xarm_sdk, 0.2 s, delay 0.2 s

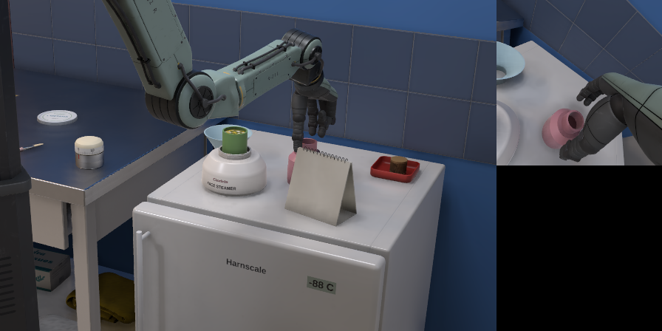R 654 277 112, 0 0 -100, 81 58 0, 95, tips 19 -1 149, 31 113 150, 9 113 150, -13 49 80. Base. Camera -296 -1174 731, 45 81 -37, 88 -47 3
arm.set_servo_cartesian([654.3, 276.5, 111.9, -179.9, -0.2, 125.5])
arm.set_gripper_position(703)
arm.move_thumb(19.5, -1.1, 149.2)
arm.move_index(31.0, 113.0, 150.3)
arm.move_middle(8.5, 113.5, 150.0)
arm.move_ring(-13.3, 48.8, 79.5)
base.move(0.0, 0.0, 0.0)

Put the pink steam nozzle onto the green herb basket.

arm.set_servo_cartesian([653.5, 276.9, 64.3, -180.0, -0.1, 125.5])
arm.set_gripper_position(616)
arm.move_thumb(19.6, 8.5, 149.5)
arm.move_index(30.4, 108.5, 150.3)
arm.move_middle(8.5, 107.5, 150.0)
arm.move_ring(-13.3, 48.6, 76.5)
